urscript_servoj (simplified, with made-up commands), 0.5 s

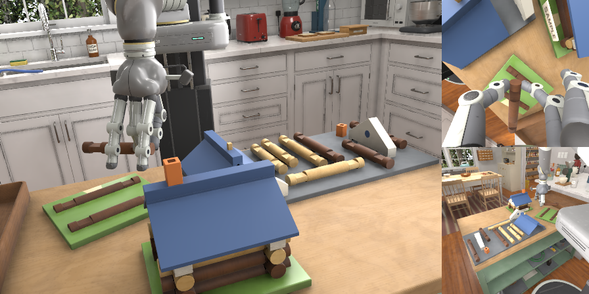R joints -30 49 -39 104 30 47 -29, 616 -9 145, 4 -4 -100, 96 -26 5, 18, tips 0 -22 175, 30 98 175, 0 20 177, -30 99 175. Torso joints 867. Base. Camera 1346 147 410, -93 -1 -36, 2 100 -7
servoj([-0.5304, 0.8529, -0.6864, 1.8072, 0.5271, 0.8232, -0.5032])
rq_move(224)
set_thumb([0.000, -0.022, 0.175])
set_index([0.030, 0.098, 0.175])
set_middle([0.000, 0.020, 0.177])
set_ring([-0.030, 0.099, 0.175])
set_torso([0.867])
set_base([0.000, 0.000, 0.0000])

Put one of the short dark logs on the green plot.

servoj([-0.3728, 1.1151, -0.7964, 1.4606, 0.5731, 1.0529, -0.1824])
rq_move(249)
set_thumb([0.000, 0.004, 0.163])
set_middle([0.000, -0.019, 0.157])
set_base([0.000, 0.000, 0.0005])
